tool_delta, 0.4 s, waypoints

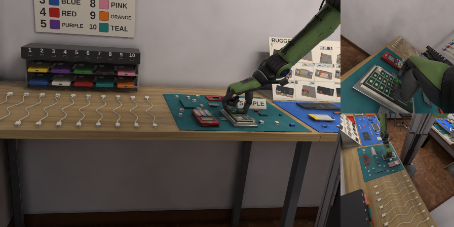R 243 333 1068, -20 98 0, -97 -20 -14, 11, tips 17 29 107, 17 66 108, 6 44 73, -10 40 65. Base. Camera 355, 2 31 95, 100 -7 0

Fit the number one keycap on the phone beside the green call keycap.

R497505489501501493501t500499500i500501500m500500501r500500500 B500500500
